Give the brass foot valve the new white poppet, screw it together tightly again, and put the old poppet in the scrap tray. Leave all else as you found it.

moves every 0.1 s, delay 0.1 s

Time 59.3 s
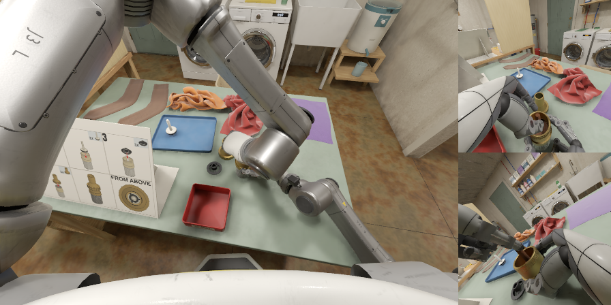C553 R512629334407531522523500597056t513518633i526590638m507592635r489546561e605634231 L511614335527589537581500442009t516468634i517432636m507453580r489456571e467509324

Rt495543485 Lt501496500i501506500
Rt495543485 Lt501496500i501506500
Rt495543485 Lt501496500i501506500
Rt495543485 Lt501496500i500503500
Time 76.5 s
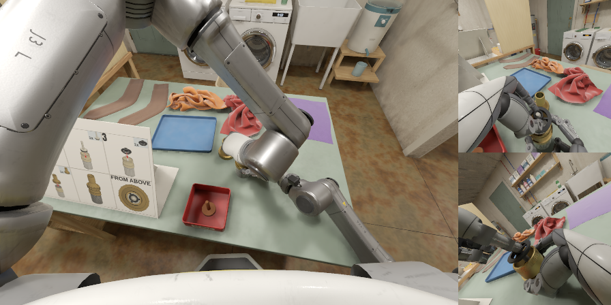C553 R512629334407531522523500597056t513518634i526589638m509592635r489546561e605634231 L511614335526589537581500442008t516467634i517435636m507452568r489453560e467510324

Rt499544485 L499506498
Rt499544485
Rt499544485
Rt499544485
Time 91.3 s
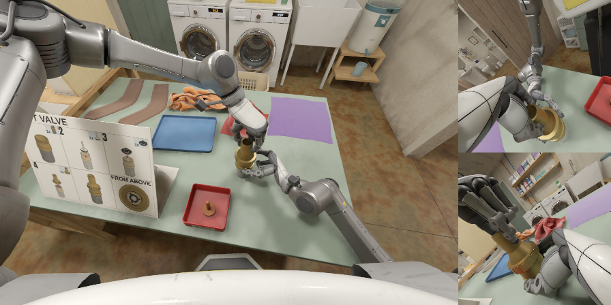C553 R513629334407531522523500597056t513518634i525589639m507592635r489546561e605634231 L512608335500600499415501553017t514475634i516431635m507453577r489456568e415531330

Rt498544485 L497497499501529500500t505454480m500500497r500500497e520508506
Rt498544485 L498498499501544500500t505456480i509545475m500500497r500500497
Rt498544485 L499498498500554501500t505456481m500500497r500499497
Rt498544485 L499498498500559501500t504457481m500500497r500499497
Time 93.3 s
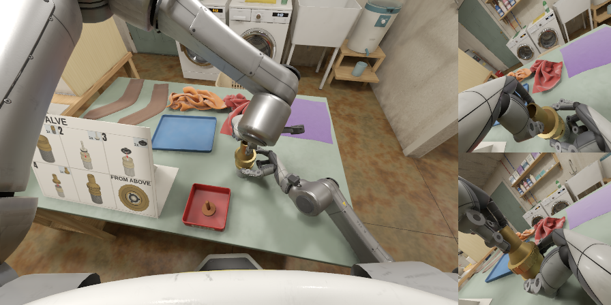C553 R512629334407531522523500597056t513518634i525590639m508592635r489546561e605634231 L511609336500600500500500400017t515473634i517429635m507452568r489453560e444506327

Rt498544485 L499498498500560499500t504457481e446493495
Rt498544485 L499498498500559499500t504457481
Rt498544485 L499498497499557499500t504457481e473483489
Rt498544485 L499497498499539498500t504457481
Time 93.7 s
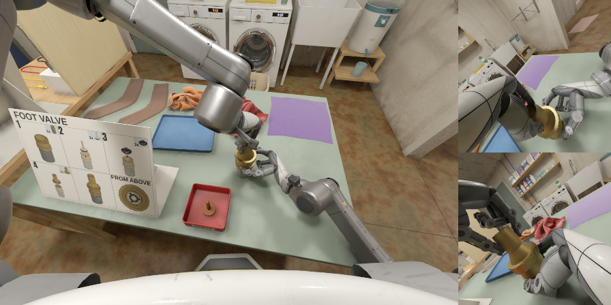C553 R513629334407531522523500597056t513518634i525589639m508592635r489546561e605634231 L512609335498600500424499436016t515472634i517428635m507452568r489453560e428501323

Rt498544485 L499497499500515498500t504457481
Rt498544485 L499497499t504457481
Rt498544485 Lt504457481
Rt498544485 Lt502463485i507541480
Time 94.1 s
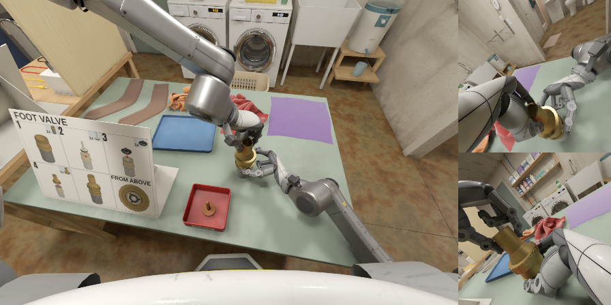C553 R512629334407531522523500597056t513518634i525590639m508592635r489546561e605634231 L512609336500600500416500446016t515472634i517429635m507452568r489453560e427500322

Rt498544485 Lt501484496i503519495
Rt498544485 L499498498500497499500t500500499i500499500
Rt498544485 L499499497500480500500t500500499e498512506
Rt498544485 L498499498500458501500t500499500i499499500
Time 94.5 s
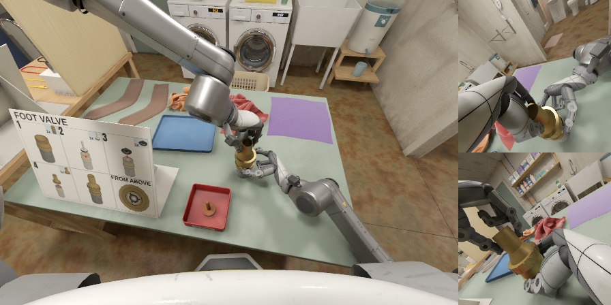C553 R513629334407531522523500597056t513518634i526589639m508592635r489546561e605634231 L512609335500600500423500436020t515474633i517426636m507452568r489453560e426502324

Rt498544485 L499498500500446500500t500500501e529515510
Rt499544485 L499498500501442500500t500501500i500499499
Rt499544485 L499499498501441501500t499505499i500495499m500501502r500501502
Rt499544485 L499500498501442501500t499506500i500493500m500501506r500503506e553511503
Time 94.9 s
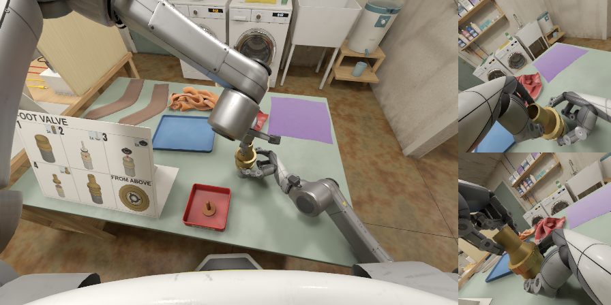C553 R513629334407531522523500597056t513518634i526590639m508592635r489546561e605634231 L511608336501600499485499401022t514477634i517425635m507452568r489453560e435506327

Rt499544485 L499500498501443502500m500502508r500503507
Rt499544485 L499500498500442502500t500500501m500501508r500502507
Rt499544485 L499500497500442501500m499500506r500501505
Rt499544485 L498500497500442501500r500500503
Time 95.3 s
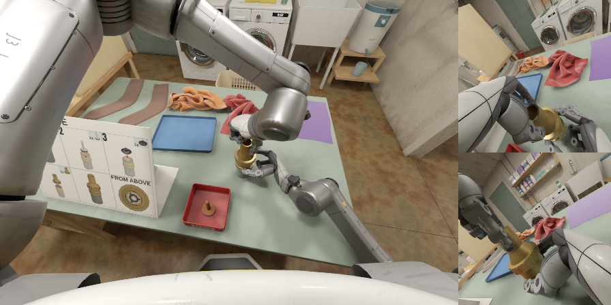C553 R512629334407531522523500597056t513518634i526589639m508592635r489546561e605634231 L511608336501600500573499431028t513480634i517419636m507454578r489457570e457515328

Rt499544485 L498500497500443501500t500499500
Rt499544485 L499500497500443501500r500500501e511525504
Rt499544485 L499500498499442501500e509514501
Rt499544485 L499500498499442500500
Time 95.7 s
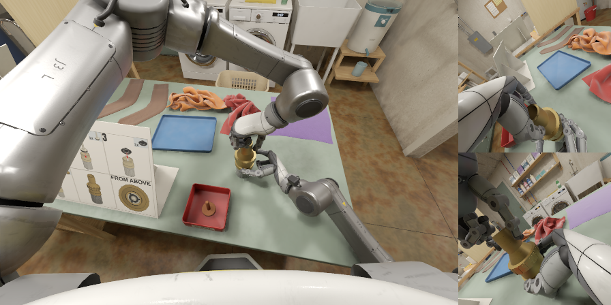C553 R512629334407531522523500597056t513518634i526589639m508592635r489546561e605634231 L511608335499600500599501510028t514480634i517419636m506453580r489457571e462523329

Rt499544485 L500499498500443499500
Rt499544485 L499500498500442500500e479520508
Rt499544485 L499500499500442500500
Rt499544485 L500500498500442499500
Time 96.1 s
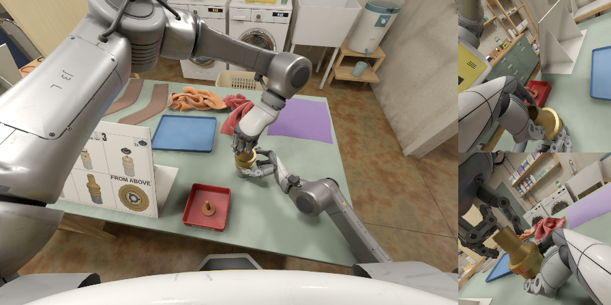C553 R512629334407531522523500597056t513518634i526589639m508592635r489546561e605634231 L511608335499600501558500582028t514480634i517419636m506453580r489457571e454530332

Rt499544485 L500500498499442499500
Rt499544485 L500499499499442499500
Rt499544485 L500499499500442498500
Rt499544485 L500499499500442498500
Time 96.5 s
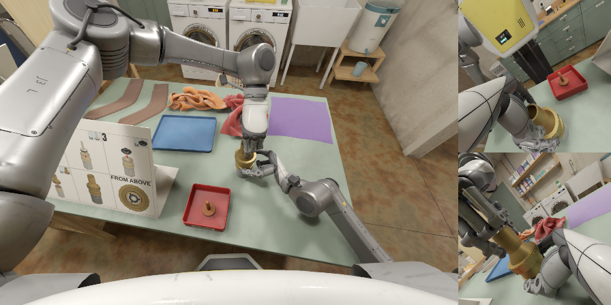C553 R512629334407531522523500597056t513518634i526589639m508592635r489546561e605634231 L512608335498600500487499599028t514480634i517419636m506453580r489457571e440533334

Rt499544485 L499499499500442498500
Rt499544485 L499499499500444498500
Rt499544485 L499499499499461498500
Rt499544485 L500498499499484498500
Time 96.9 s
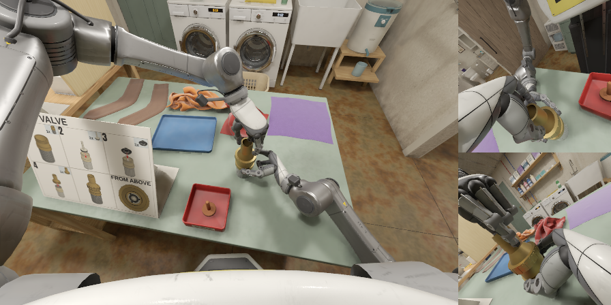C553 R513629334407531522523500597056t513518634i526590639m508592635r489546561e606634231 L512608335499600500417499555028t514480634i517419636m506453580r489457571e417529330

Rt499544485
Rt499544485
Rt499544485 Lt500498500i499501500
Rt499544485 Lt501495500i500505500
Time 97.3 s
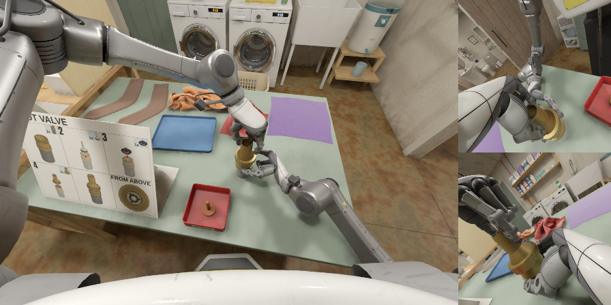C553 R513629334407531522523500597056t513518634i525589639m508592635r489546561e605634231 L512608335500600499415500553027t514479634i516419636m506453580r489457571e415529330

Rt499544485i499491500 Lt501495500
Rt499544485 Lt501495500i500506500
Rt499544485 Lt500500499i500506500
Rt499544485 Lt500501500i500506500
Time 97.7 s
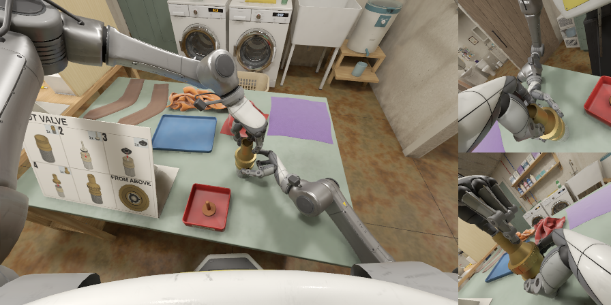C553 R513629334407531522523500597056t513518634i525589639m508592635r489546561e605634231 L512608335500600499415501553020t514476634i517425636m506453580r489457571e415529330

Rt499544485 Li500506500
Rt499544485 Lt501487497i501513496r500500499
Rt499544485 Lt503469490i504529488m500500497r500500497
Rt499544485 Lt506455481i508542478
Rt499544485 L498499499500501500500t505455480i508542477m500500496r500500497
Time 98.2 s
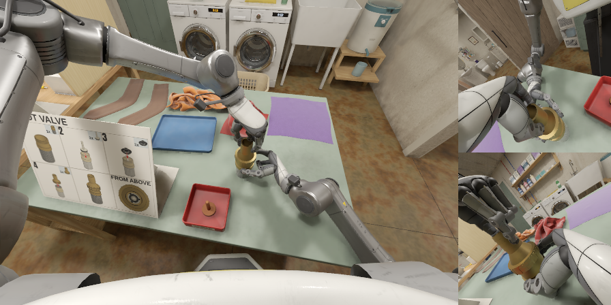C553 R513629334407531522523500597056t513518634i525589639m508592635r489546561e605634231 L512608335500600499415501553017t515474634i516429635m506453578r489457569e415529330

Rt499544485 L498499499500512500500t505455480i509543477m500500497r500500497
Rt499544485 L499499498500527500500t505456481m500500497r500500497
Rt499544485 L499499498501542500500t505457481i508545476m500500497r500499497
Rt499544485 L499499498501553500500t505457480m500500497r500499497
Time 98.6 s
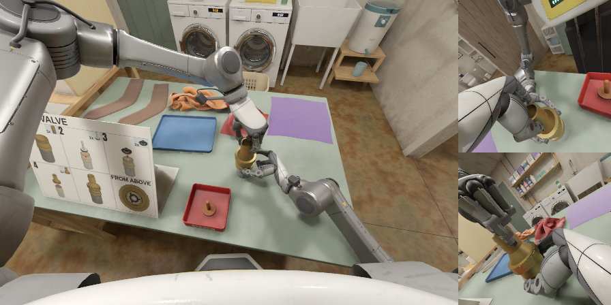C553 R513629334408531522523500597056t513518634i525589639m508592635r489546561e605634231 L512608335501600500439501580016t515472634i516428635m507453573r489456565e422533332

Rt499544485 L499499498500559501500t505457480m500500497r500499497
Rt499544485 L499499498500560501500t505457480m500500497r500499497
Rt499544485 L499499498501560501500t505457481m500499497
Rt499544485 L499499498501560502500t505457481r500499498
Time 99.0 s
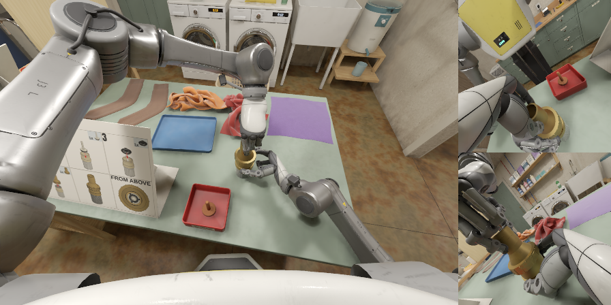C553 R512629334407531522523500597056t513518634i525589639m508592635r489546561e605634231 L511608335501600499511501599016t515472633i517428635m507453570r489455562e439535334

Rt499544485 L498499498501561502500t504457481m500499498r500498499
Rt499544485 L498499498501560501500t504457480
Rt499544485 L498499499501560501500t504457480e530478491
Rt499544485 L498499499502560501500t504457480
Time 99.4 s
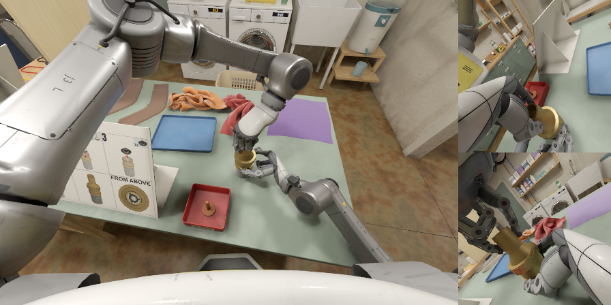C553 R512629334407531522523500597056t513518634i525589639m508592635r489546561e605634231 L511608335501600499590500544016t515472633i517428635m507452567r489453560e459528331

Rt499544485 L498499499502560501500t504457480
Rt499544485 L498499500501560501500t504457480
Rt499544485 L498499500501560501500t504457481
Rt499544485 L499499500501560500500t504457481
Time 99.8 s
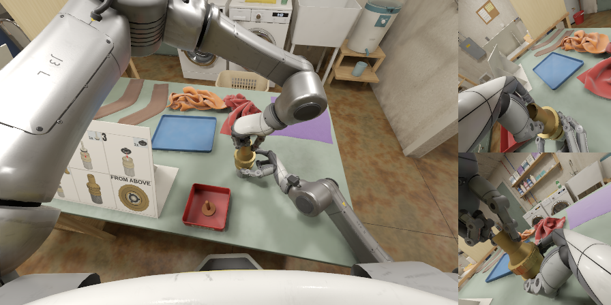C553 R512629334407531522523500597056t513518634i525589639m508592635r489546561e604634231 L511609335500600500595500468016t515472633i517428635m507452567r489453560e461520329

Rt499544485 L499499500501560500500t504457481e480474496
Rt499544485 L499499500501560500500t504457481
Rt499544485 L499499499500560500500t504457480
Rt499544485 L499499499500560500500t504457480
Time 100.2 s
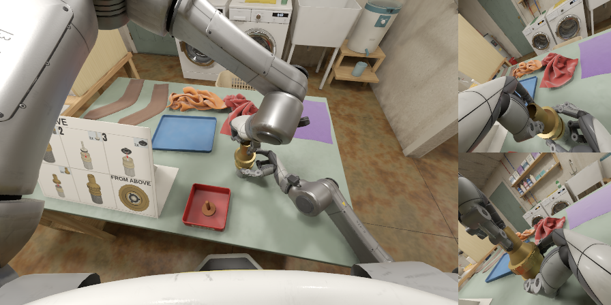C553 R512629334407531522523500597056t513518634i525590639m508592635r489546561e605634232 L511609336500600500524500403016t515472633i517428635m507452567r489453560e449508327

Rt499544485 L499499499500560499500t504457481e449489497
Rt499544485 L499499499500560499500t504457481
Rt499544485 L499499498500559499500t504457481e453492493
Rt499544485 L499500497499556499500t504457481e472483489
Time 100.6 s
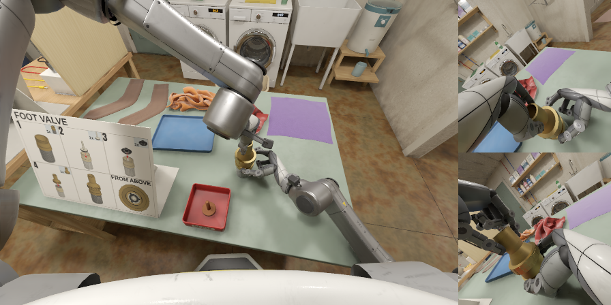C553 R513629334407531522523500597056t513518634i525589639m508592635r489546561e605634232 L512609336499600500450499414016t515472633i517428635m507452567r489453560e434505326

Rt499544485 L499499498500541498500t504457481
Rt499544485 L499498499500519498500t504457481
Rt499544485 Lt504457481
Rt499544485 L499499499t503457481
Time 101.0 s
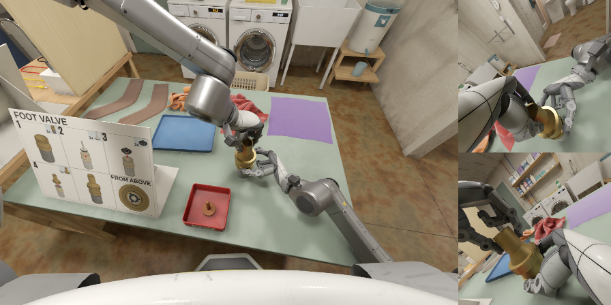C553 R513629334407531522523500597056t513518634i525589639m508592635r489546561e605634231 L512609336500600501416500446016t515472633i517428635m507452567r489453560e428499322

Rt499544485 Lt503459483i508543478
Rt499544485 Lt501479494i503523493
Rt499544485 L499499499500498500500t500499500i500500501
Rt499544485 L499500498500484500500t500500499i500499500
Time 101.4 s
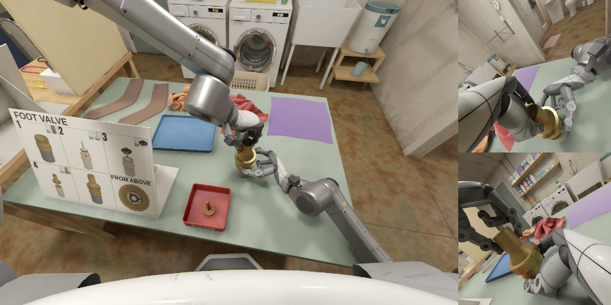C553 R513629334407531522523500597056t513518634i525589639m508592635r489546561e605634231 L512609336500600500416500446017t515473634i516428635m507452567r489453560e428499322

Rt499544485 L498500499500464500500i500499500e502522511
Rt499544485 L498499500500450500500t500500499i500500499
Rt499544485 L500498499501445500500t500501500i500500499e539511509
Rt499544485 L501499498501446500500t499504500i500495499m500500501r500501501
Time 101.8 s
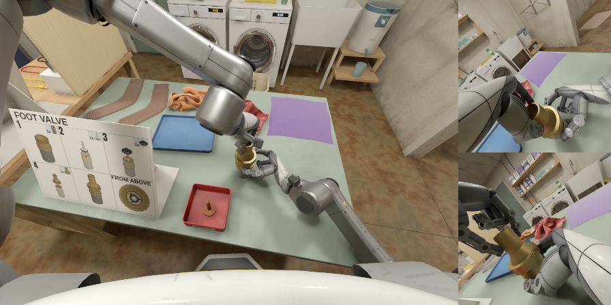C553 R513629334407531522523500597056t513518634i525589639m508592635r489546561e606634231 L512609336501600499467499406021t514475633i516426635m507452567r489453560e434506326

Rt499544485 L500500498501446501500t499506501i500492500m500501506r500502505
Rt499544485 L499500498501445501500t499506501i500494501r500503507e549511502
Rt499544485 L498500498500445502500t500502501i500499501m500500507r500502507
Rt499544485 L499500498500446502500t500499500i500501500m500500506r500501505
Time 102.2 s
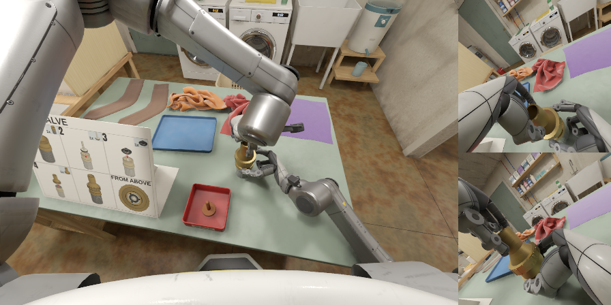C553 R512629334407531522523500597056t513518634i525589639m508592635r489546561e605634231 L511609336501600500545500411030t513482634i516419636m507453574r489456567e452511328

Rt499544485 L499500497500446501500m500500506r500500503
Rt499544485 L499500497500445501500t500498500r500500502
Rt499544485 L499500497500446501500
Rt499544485 L499500497500446500500e509521503
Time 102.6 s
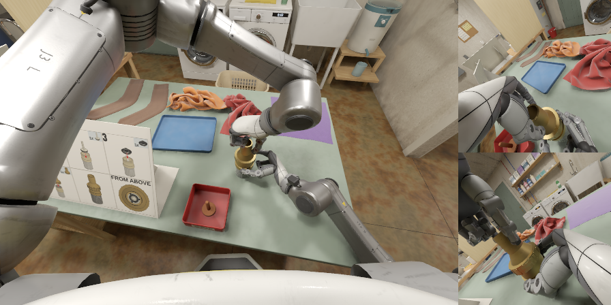C553 R512629334407531522523500597056t513518634i525589639m508592635r489546561e605634231 L511609336500600500592500462027t514480634i516419635m507453580r489456571e460518329

Rt499544485 L499500498500446500500e506512501
Rt499544485 L499499498500445500500
Rt499544485 L500499498500445500500
Rt499544485 L500500498499446499500
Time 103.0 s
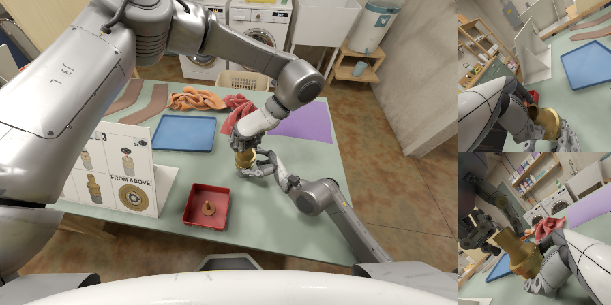C553 R512629334407531522523500597056t513518634i525589639m508592635r489546561e605634231 L511608335499600501591500541027t514479634i516419635m507453580r489456571e461524330

Rt499544485 L499500499499446499500e475517508
Rt499544484i499492499 L499500499500445499500
Rt499544484 L500499499500445499500
Rt499544485 L500499498499446499500e453515504
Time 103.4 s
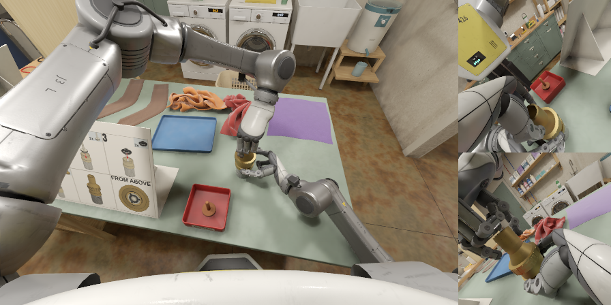C553 R512630334407531522523500597056t513518634i525589638m508592635r489546561e605634231 L511609335499600501524500597027t514479634i516419635m507453580r489456571e446533333

Rt499544485 L500499499499446499500
Rt499544485 L499499499499459499500
Rt499544485 L499499499500480498500
Rt499544485
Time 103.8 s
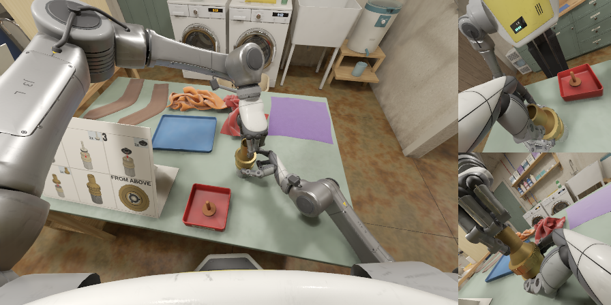C553 R513629334408531522523500597056t513518634i525589638m508592635r489546561e606634231 L512609335499600499469500595027t514479634i516419635m507453580r489456571e433535334

Rt499544485
Rt499544485
Rt499544485 Lt501496500i500503500
Rt499544485i499492500 Lt501495500i500504500
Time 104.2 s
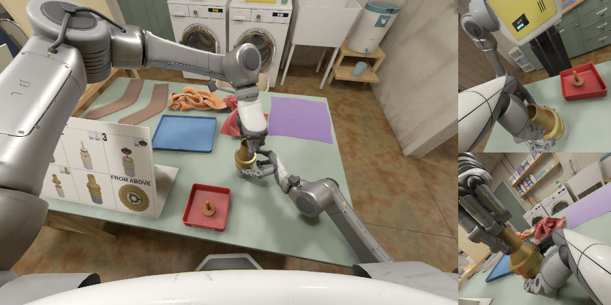C553 R512629334407531522523500597056t513518634i525589638m508592635r489546561e605634231 L512609335500600500468500595027t514479634i516420635m507453580r489456571e431535333

Rt499544485 Li500504500
Rt499544485 Lt500501500i500504500
Rt499544485 Lt500501500i500504500
Rt499544485 Li500504500
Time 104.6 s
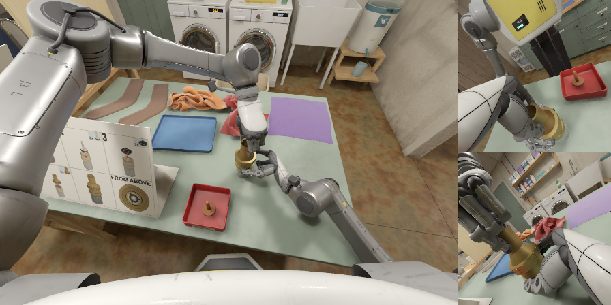C553 R513629334407531522523500597056t513518634i525590638m508592635r489546561e605634231 L512609335500600500468500595022t514477634i517424635m507453580r489456571e431535333

Rt499544485 Li499504500
Rt499544485 Li499505500
Rt499544485 Lt501490498i501509498
Rt499544485 Lt503473493i504524492m500500497r500500497
Rt499544485 L499499499t504465488i506531486
Rt499544485 Lt503466489i505531487m500500497r500500497
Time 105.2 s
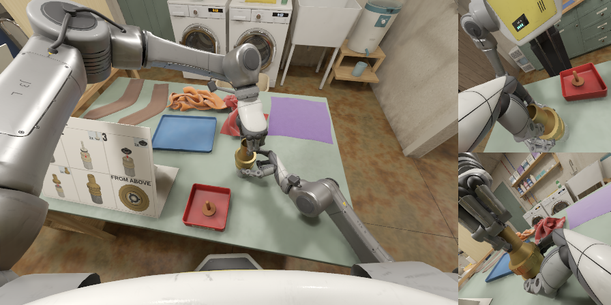C553 R513629334407531522523500597056t513518634i525590638m508592635r489546561e605634231 L512609335500600500468500595017t514474634i516429635m507453577r489456568e431535333

Rt499544485 L499498499500509500500t504463486i507534484m500500497r500500497
Rt499544485 L500498499500524500500t503467488i506530487m500500497r500500497
Rt499544485 L500499498500538500500t503472491i505526490m500500497r500499497
Rt499544485 L500498498500549501500t503468489i506531487m500500497r500499497
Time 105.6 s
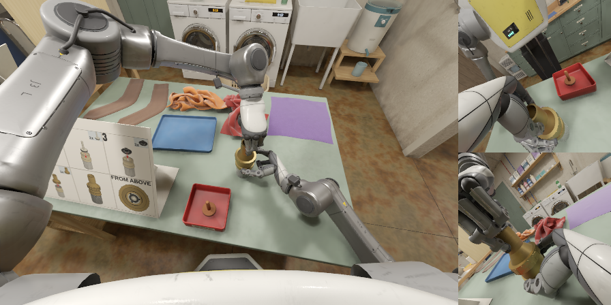C553 R513629334408531522523500597056t513518634i525590638m508592635r489546561e605634231 L512609335501600499499501600017t515474634i516429635m507453574r489456565e439535334

Rt499544485 L499498498501555501500t504463486i507535484m500500497r500499497
Rt499544485 L499499498501556501500t505459483i507538481m500500497r500499497
Rt499544485 L499498498500556501500t505455480i508541478m500500497
Rt499544485 L499498499500556501500t505455480m500499497r500499498e531482492
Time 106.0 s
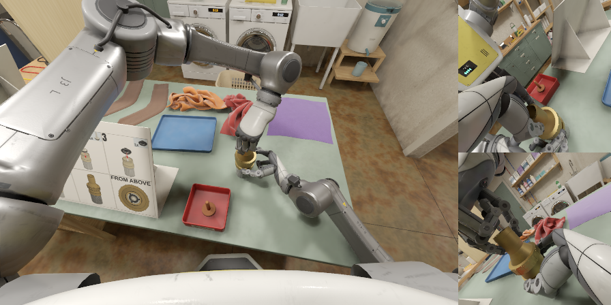C553 R512629334408531522523500597056t513518634i525589638m508592635r489546561e605634231 L511609335500600500572500569017t515474634i517429635m507452570r489455561e456532332

Rt499544485 L499499499501556501500t505456481r500499499
Rt499544485 L499498499501556500500t505456481
Rt499544485 L499498499501556500500t505456481
Rt499544485 L499498499501556501500t505456481
